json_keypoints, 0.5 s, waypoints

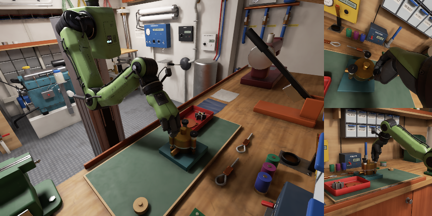R 594 -308 1023, 6 8 -99, 79 -62 0, 14, tips 11 29 124, 23 58 125, 6 59 124, -11 43 56. Camera 772 -700 1347, -41 77 -48, 90 44 -6
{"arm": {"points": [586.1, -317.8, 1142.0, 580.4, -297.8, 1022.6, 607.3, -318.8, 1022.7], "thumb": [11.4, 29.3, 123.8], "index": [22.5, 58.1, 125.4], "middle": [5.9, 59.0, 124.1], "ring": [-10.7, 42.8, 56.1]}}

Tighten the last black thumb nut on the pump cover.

{"arm": {"points": [581.3, -322.8, 1141.0, 587.6, -301.5, 1022.7, 602.6, -315.5, 1022.7], "thumb": [27.4, 65.3, 106.8], "index": [19.8, 38.9, 117.0], "middle": [5.4, 44.5, 117.4], "ring": [-10.8, 42.9, 56.1]}}
